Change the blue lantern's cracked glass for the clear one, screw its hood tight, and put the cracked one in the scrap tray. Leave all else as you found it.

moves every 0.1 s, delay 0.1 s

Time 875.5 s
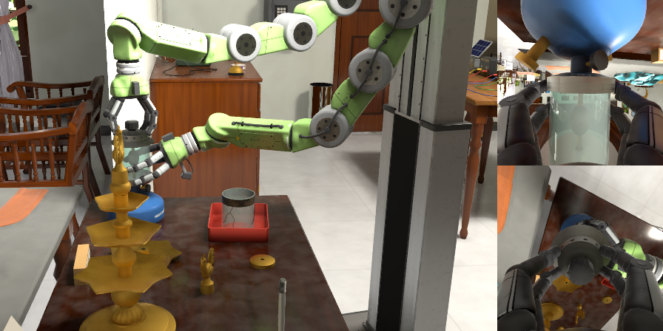C518 R426598629500600500591500542056t519465646i518536646m482538646r482463646e495545663 L426624629410537477525500403087t518552647i518449647m482457647r482544647e554590616

R502499498500559500500
R502499498500559500500
R501499498500560500500
R501499498500560501500
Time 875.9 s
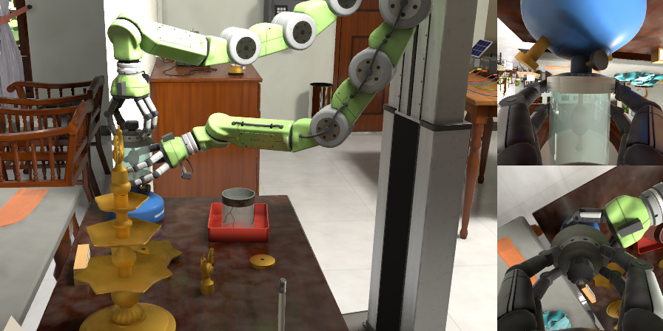C518 R426598629500600500591500459056t519464646i518536646m482538646r482463646e495547663 L426624629410537477525500403087t518552647i518449647m482457647r482544647e554590616

R501500498500560500500
R500499498500559500500
R500499498500559500500
R500500498500560501500
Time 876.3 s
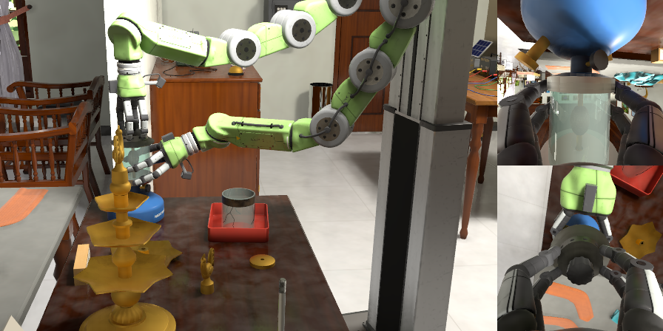C518 R427598629500600500520500402056t519464646i518536646m482538646r482463646e495548663 L426624629410537477525500403087t518552647i518449647m482457647r482544647e554590616

R500500499500560501500
R500499499500559500500
R500499499500559500500
R500499500500559500500
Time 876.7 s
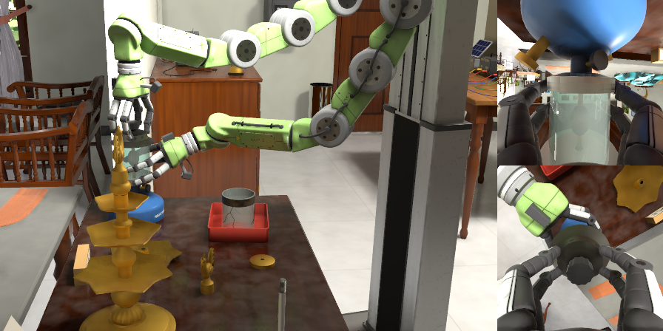C518 R427598628500600500448500414056t519464646i518535646m482537646r482463646e495549662 L426624629410537477525500403087t518552647i518449647m482456647r482544647e554590616

R500499500500560501500
R500499500500549501500
R500499500500527500500
hold
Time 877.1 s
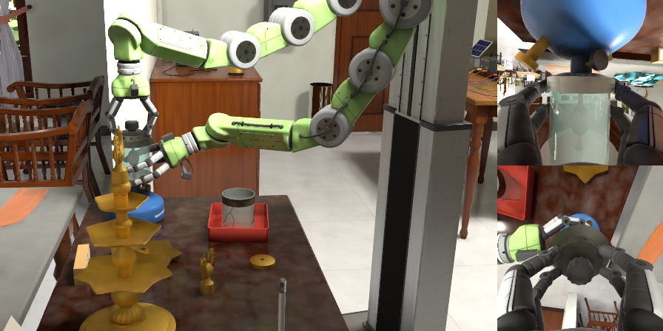C518 R426598628500600500403500474056t519464646i518535646m482537646r482463646e495549662 L426624629410537477525500403087t518552647i518449647m482456647r482544647e554590616

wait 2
Rt499515497i501478495m501477495r501524495
Rt500501500i500498500m500498500r500502500
Rt500499500i500501500m500501500r500499500
Rt500499500i500502500m500502500r500499500
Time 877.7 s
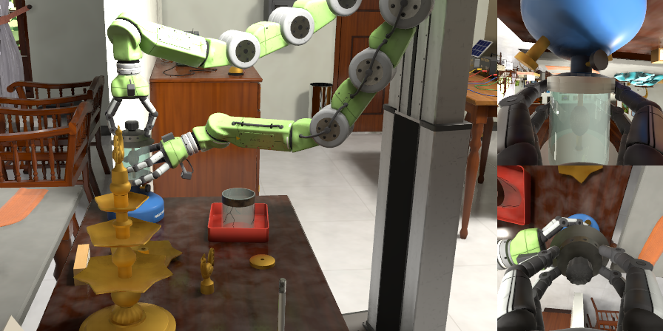C518 R426598628500600500403500475058t519462646i518536646m482538646r482460647e495549662 L426624629410537477524500403087t518552647i518449647m482456647r482544647e554590616

Rt500499500i500502500m500502500
R502500501t500499500i500503500m500503500r500499500
Rt500496500i500506500m500505500r500496500
Rt499496500m500504500
hold
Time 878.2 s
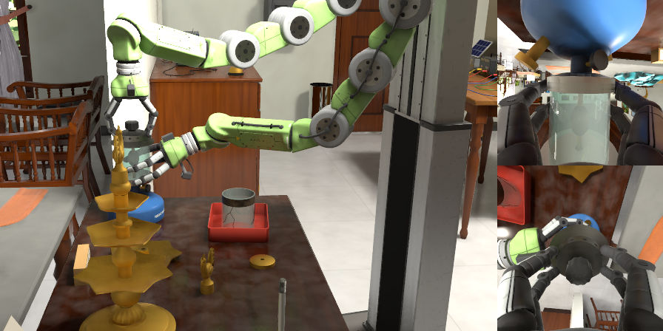C518 R426598628500600500403500474067t519458646i518541646m482542646r482457647e495549662 L426624629410537477524500403087t518552647i518449647m482457647r482544647e554590616

Rr500499500
R502498500500489500500r500501500
R502496500500467500500
R502495500500449500500t500501500
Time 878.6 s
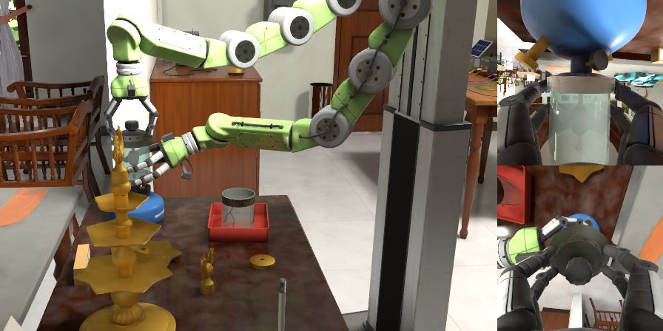C518 R426599628500600500405500469071t518456646i518543646m482543646r482456647e495549662 L426624629410537477524500403087t518552647i518449647m482456647r482544647e554590616

R503495501500442500500
R502496501500441500500
R502497501500440500500
R502499500500440500500
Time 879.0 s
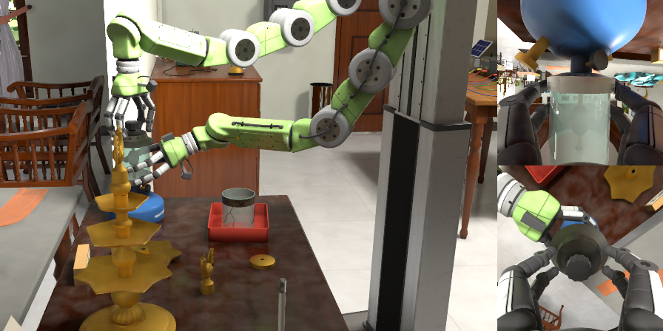C518 R426597628500600500453500412071t518457646i518543646m482543646r482456647e495548662 L426624629410537477524500403087t518552647i518449647m482456647r482544647e554590616

R502499500500440500500
R502498500500440500500
R502498501500441500500
R503499501500441500500
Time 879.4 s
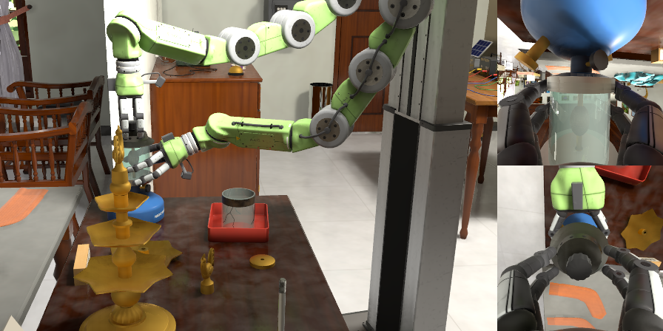C518 R426597628500600500545500411070t518457646i518543646m482543646r482456647e495546662 L426624629410537477524500403087t518552647i518449647m482457647r482544647e554590616

R503499501500440500500
R502499500500440500500
R502499500500440500500
R502499500500441500500
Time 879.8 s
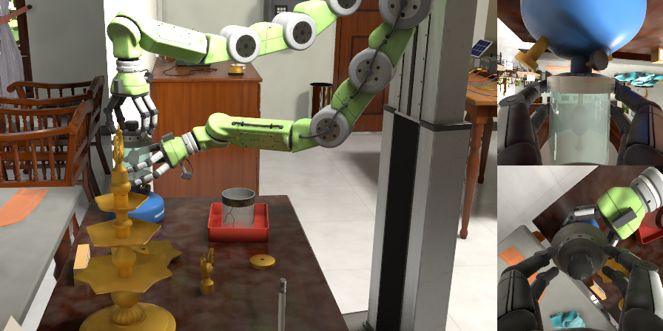C518 R426597628500600500593500464070t518457646i518543646m482543646r482456647e495545662 L426624629410537477524500403087t518552647i518449647m482457647r482544647e554590616

R502499501500441500500e500497500
R502499501500440500500
R502498501500440500500
R502498500500441500500
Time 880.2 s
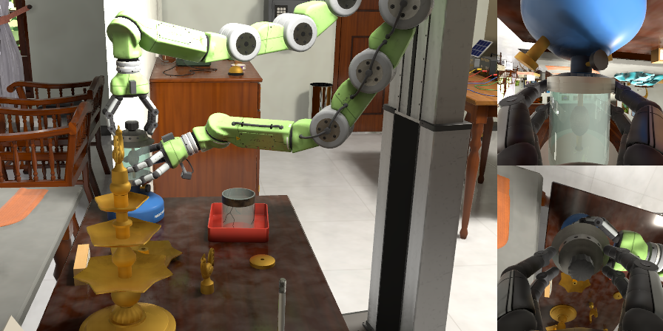C518 R426597628500600501583500555070t518457646i518543646m482544646r482456647e495543662 L426624629410537477524500403087t518552647i518449647m482457647r482544647e554590616

R502499500499441500500
R502500500499440500500 Lt500484500i501526499m501521497r501477496
R502501501500440500500
R502502501500440501500
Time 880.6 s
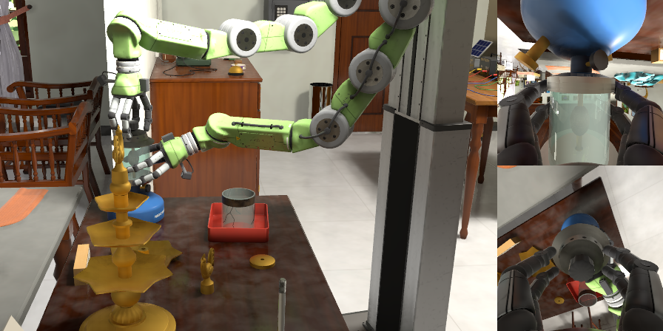C518 R426597628500600500513500599070t518457646i518543646m482544646r482456647e496540663 L426624629410537477524500403087t518552647i518449647m482456647r482544647e554590616

R502502500500441500500
R502502500500451500500t500505500i500495500m500495500r500505500
R502500500500473500500t500511500i500489500m500489500r500511500
Rt500512500i500488500m500488500r500512500 Li501527499r501476496
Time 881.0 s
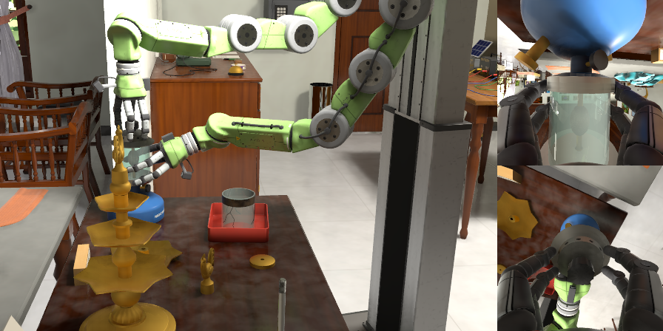C518 R426598628500600500447500585069t518458646i518542646m482543646r482457647e496538663 L426624629410537477524500403087t518552647i518449647m482456647r482544647e554590616

R502499501t500503500i500493500m500492500r500507500 Li501527499r501476496
Rt500513497i500478495m500477495r500522495 Li501527498m501522496r501476496
Rt500524493i500463488m500461488r500537488
R502499500500511500500t500528492i500460486m500458486r500541486 Lt500483500i501528498m501523496r501475496
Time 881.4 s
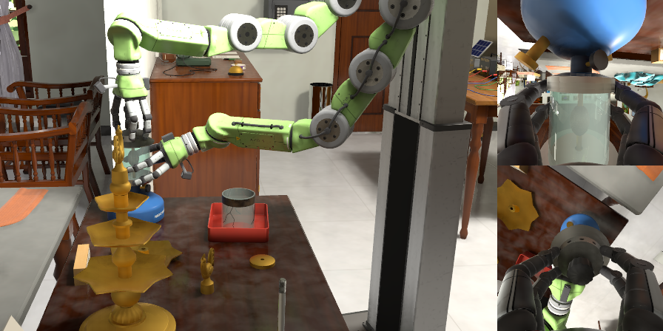C518 R426598628500600500441500581057t518463646i518537646m482539646r482462647e496538663 L426624629410537477524500403087t518552647i518449647m482457647r482544647e554590616

R502499500500533500500
R502499500500551501500i500462487
R502499500500558501500
R503499500500559500500
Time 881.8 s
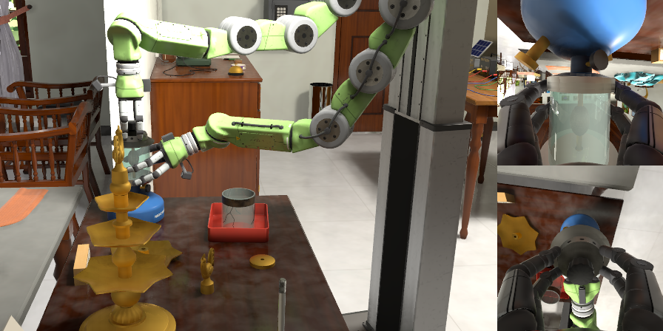C518 R426598628500600500498500600055t519465646i518536646m482538646r482463646e496541663 L426624629410537477524500403087t518552647i518449647m482457647r482544647e554590616

R503499500500560500500
R503500499500560500500
R503499499500560501500
R503499499500559501500
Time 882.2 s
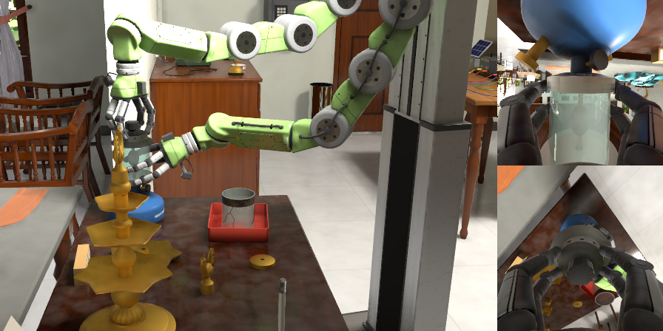C518 R426598629500600500566500575055t519465646i518536646m482538646r482463646e495543663 L426624629410537477524500403087t518552647i518450647m482457647r482544647e554590616

R502499498500559500500
R502499498500560500500
R502499498500560500500
R502499498500559501500
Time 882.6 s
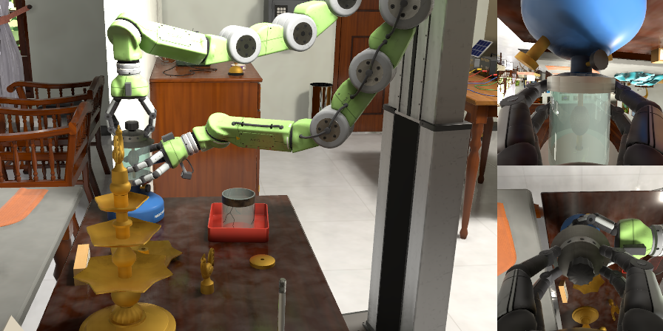C518 R426598629500600500599500489055t519465646i518536646m482538646r482463646e495546663 L426624629410537477524500403087t518552647i518450647m482457647r482544647e554590616

R501499498500559501500
R501499498500559500500
R501499498500560500500
R500499498500560501500
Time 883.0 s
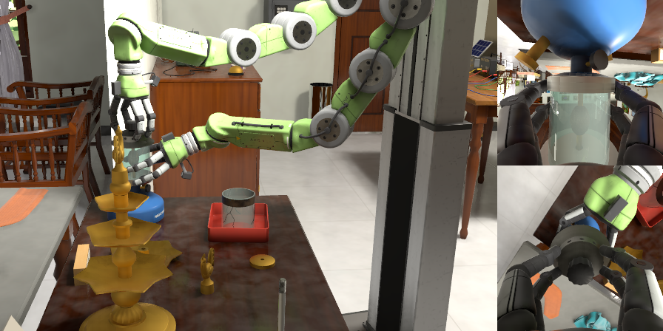C518 R427598629500600500566500425055t519465646i518536646m482538646r482463646e495548663 L426624629410537477524500403087t519552647i518449647m482457647r482544647e554590616

R500499498500559501500
R500499498500559500500
R500499499500559500500
R500499499500560501500
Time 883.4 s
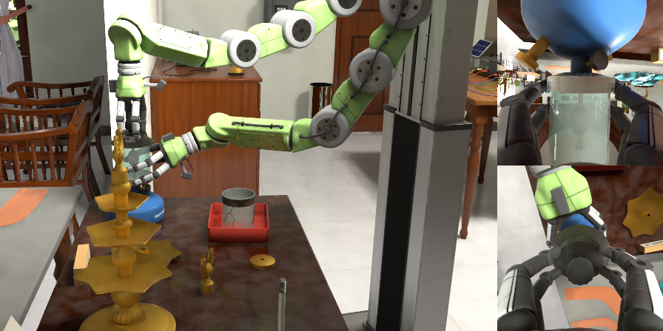C518 R427599628500600500478500403055t519465646i518536646m482538646r482463646e495549662 L426624629410537477524500403087t519552647i518449647m482457647r482544647e554590616

R500499499500560501500
R500499499500559500500
R500499500500559500500
R500499500500549500500
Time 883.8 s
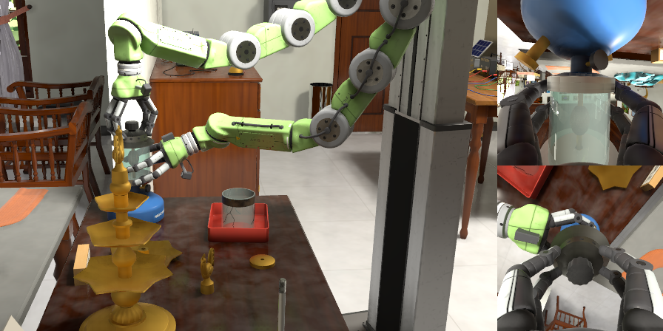C518 R427599628500600500412500452055t519465646i518536646m482538646r482463646e495550662 L426624629410537477524500403087t519552647i518449647m482457647r482544647e554590616

R500499500500527500500
hold
hold
Rt499521494i501469491m501467491r501533490
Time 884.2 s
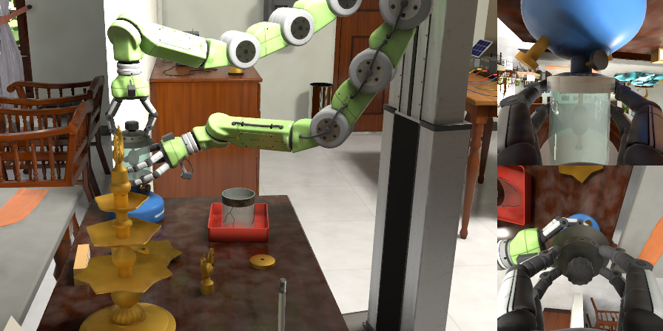C518 R426599628500600500403500475057t519463646i518536646m482538646r482461646e495549662 L426624629410537477524500403087t519552647i518449647m482457647r482544647e554590616

Rt500508498i500488498m500487498r500513498
Rt500499500i500501500m500501500r500500501
R501499501500500500500r500499500
Rt500499500i500502500m500502500
Rt500499500i500502500m500502500r500499500
Rt500496500i500506500m500505500r500497500
Rt499495500i500507500m500505500r500496500
Rt499495500i500505500m500503500r500496499
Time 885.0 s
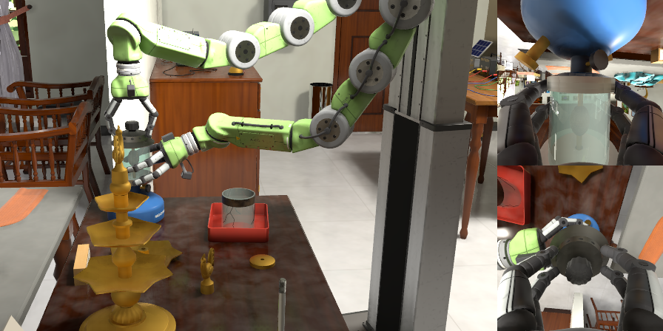C518 R426599628500600500403500475066t519459646i518540646m482542646r482458647e495549662 L426624629410537477525500403087t519552647i518449647m482457647r482544647e554590616

Rt499498500r500499500
R502499500500497501500
R502498500500479500500t500501500
R502496500500457500500r500501500
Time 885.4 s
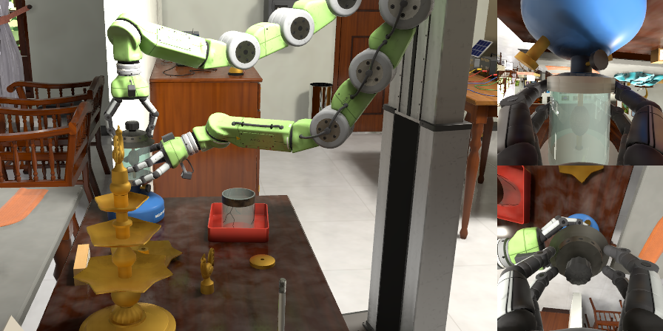C518 R426599628500600500404500471072t518456646i518544646m482544646r482456647e495550662 L426624629410537477525500403087t519552647i518449647m482457647r482544647e554590616

R501494501500443500500
R502496501500440500500
R502497501500440500500 Li501527498m501522496r501475496
R503499500500441500500 Li501527498m501522496r501475496
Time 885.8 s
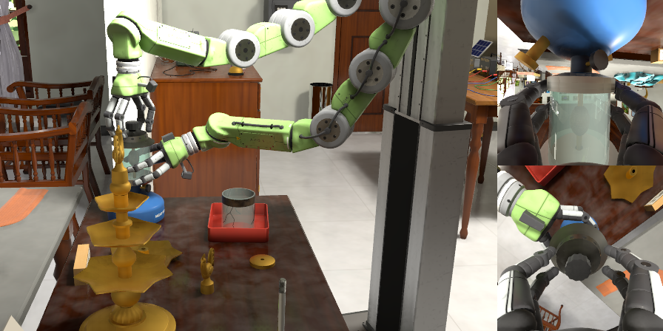C518 R426597628500600500463500407071t518456646i518544646m482544646r482456647e495548662 L426624629410537477525500403087t518552647i518449647m482457647r482544647e554590616

R502498500500440500500 Li501527498m501522497r501475496
R502498500500440500500 Li501527498m501522497r501476496
R502499501500441500500 Li501527498m501522497r501476496
R502500501500441500500 Li501527498m501522497r501476496
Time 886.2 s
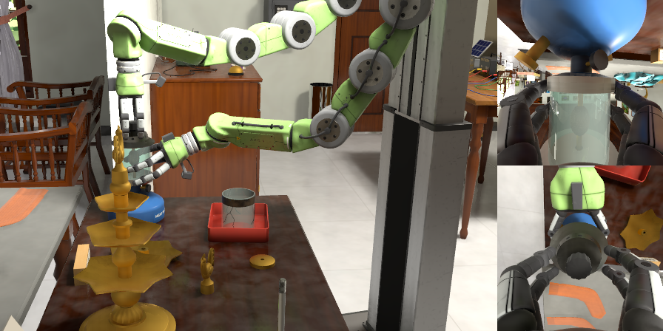C518 R426597628500600500535500406071t519456646i518544646m482544646r482456647e495547662 L426624629410537477525500403087t518552647i518449647m482457647r482544647e554590616

R501499501500441500500 Li501527498m501522497r501476496
R502499500500440500500 Li501527498m501522497r501476496
R502499500500440500500 Li501527498m501522497r501476496
R502499500500440501500 Li501527498m501522497r501476496
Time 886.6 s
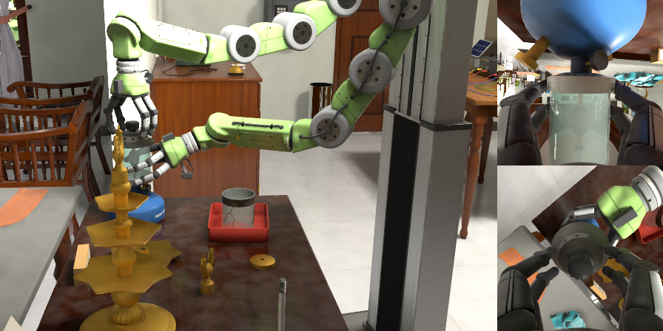C518 R426597628500600500593500464071t519456646i518544646m482544646r482456647e495546663 L426624629410537477525500403087t518552647i518449647m482457647r482544647e554590616

R502499500500441501500 Li501527498m501522497r501476496
R502499500500440500500 Li501527498m501522497r501476496
R502499501500440500500e499495500 Li501527498m501522497r501476496
R501498501500441500500 Li501527498m501522497r501476496
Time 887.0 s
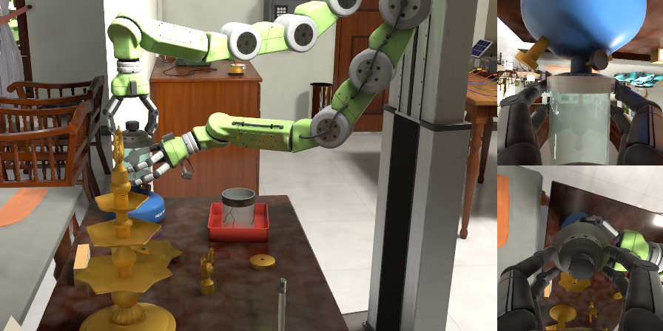C518 R426597628500600500589500546071t519456646i518544646m482544646r482456647e495544663 L426624629410537477525500403087t518552647i518449647m482457647r482544647e554590616

R501499501500440500500 Li501527498m501522497r501476496
R501498500500440500500 Li501527498m501522497r501476496
R502501500500440500500 Li501527498m501522497r501476496
R502502500500441500500 Li501527498m501522497r501476496
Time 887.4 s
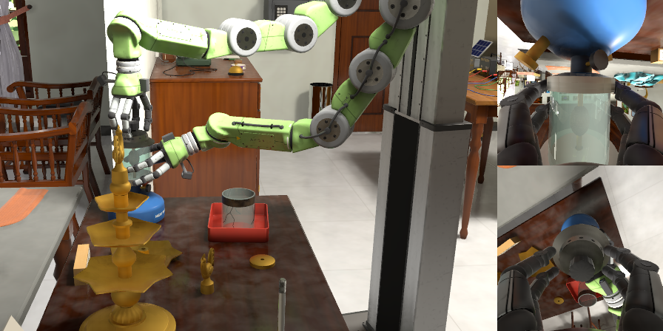C518 R426597628500600500524500597071t519456646i518544646m482544646r482456647e495541663 L426624629410537477525500403087t518552647i518449647m482457647r482544647e554590616

R502503500500441500500 Li501527498m501522497r501476496
R502502501500443500500t500502500i500497500m500497500r500502500 Li501527498m501522497r501476496
R502502501500461500500t500508500i500492500m500492500r500508500 Li501527498m501522497r501476496
Rt500512500i500488500m500488500r500512500 Li501527498m501522497r501476496
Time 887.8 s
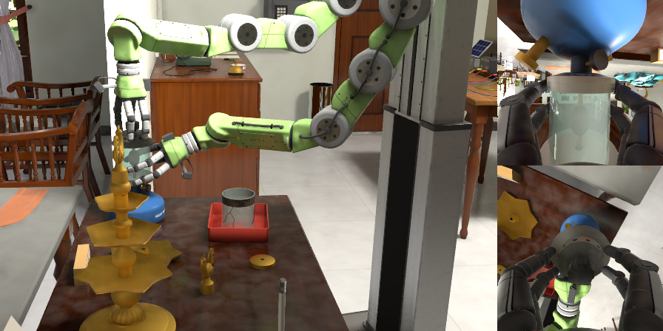C518 R426598628500600501446499584069t518457646i518542646m482543646r482457647e496538663 L426624629410537477525500403087t518552647i518449647m482457647r482544647e554590616

Rt500502500i500497500m500497500r500503500 Lt499483500i501527498m501522497r501476496
Rt500508499i500487498m500484498r500515498 Li501527498m501522497r501476496
Rt500519495i500471492m500468492r500531492 Li501527498m501522497r501476496
R502499500500502500500t500528492i500460487m500457486r500543486 Li501527498m501522497r501476496
R502499500500520500500 Lt500483500i501527498m501522497r501476496
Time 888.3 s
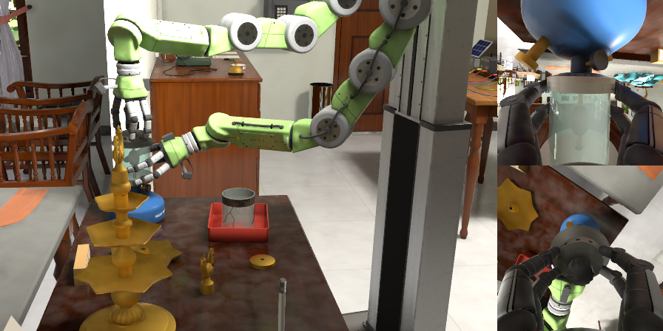C518 R426599628500600501441500581056t519464646i518536646m482538646r482462646e496538663 L426624629410538477525500403087t518552647i518449647m482457647r482544647e554590616

R502499500499542501500 Li501527498m501522497r501476496
R502499500499555501500r500541486 Li501527498m501522497r501476496
R502499500500557500500 Li501527498m501522497r501476496
R502499499500557500500 Li501527498m501522497r501476496
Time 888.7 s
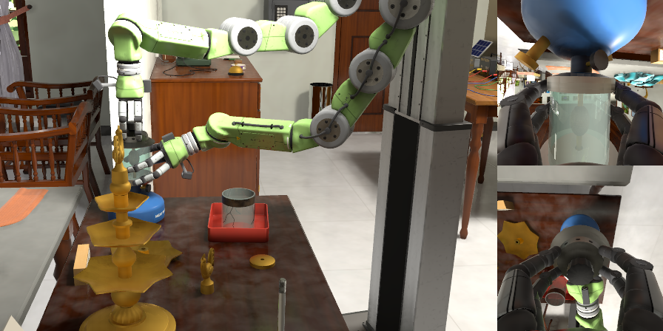C518 R426599629500600500506500600054t519465646i518535646m482538646r482462646e496541663 L426624629410538477525500403087t518552647i518450647m482457647r482544647e554590616

R502500499500558501500 Li501527498m501522497r501476496
R502499499500558501500
R502499498500558500500
R502499498500557500500
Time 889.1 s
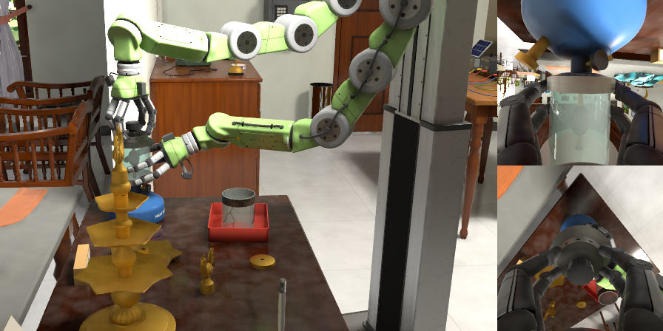C518 R426599629500600501570500571054t519465646i518535646m482538646r482463646e495544663 L426624629410537477524500403087t518552647i518450647m482457647r482544647e554590616

R502499498500557501500
R501500497500557501500
R501500497500558501500
R501499497500558501500
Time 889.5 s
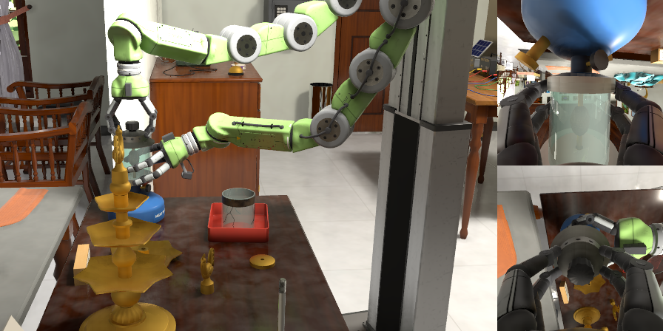C518 R427599629500600500600500498055t519465646i518536646m482538646r482463646e495546663 L426624629410537477525500403087t518552647i518450647m482457647r482544647e554590616

R500499497500557501500
R500500497500557501500
R500500498500557501500
R500500498500557501500
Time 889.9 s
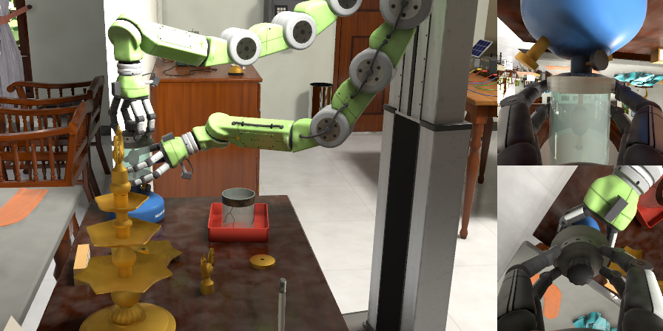C518 R427599629500600500567500426055t519465646i518535646m482538646r482463646e495548663 L426624629410537477525500403087t518552647i518450647m482457647r482544647e554590616

R500500498500557501500
R499500499500558500500
R499500499500558500500
R499500499501557501500
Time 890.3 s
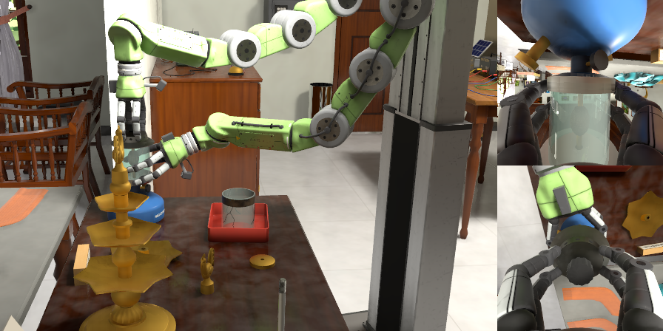C518 R427599628500600499481500402054t520465646i518535646m482538646r482462646e495549663 L426624629410538477525500403087t518552647i518450647m482457647r482544647e554590616

R500500500501556501500
R500499500500552500500
R500499501500546500500
R500499501500537500500
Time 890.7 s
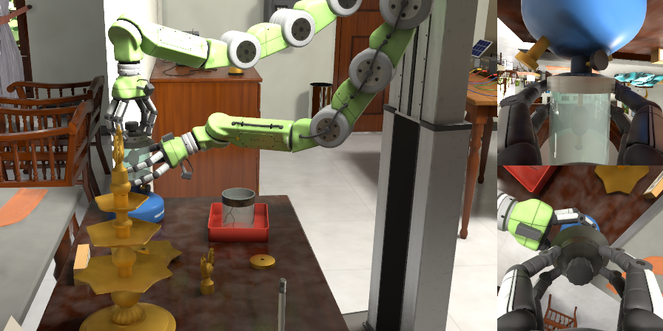C518 R427599628500600500425500434054t519465646i518535646m482537646r482462646e495550662 L426624629410538477524500403087t518552647i518450647m482457647r482544647e554590616

R500499501501529500500
R500499501500523500500
R501499501500519500500
R501500502500514500500t499525493i501464487m501459486r501541486
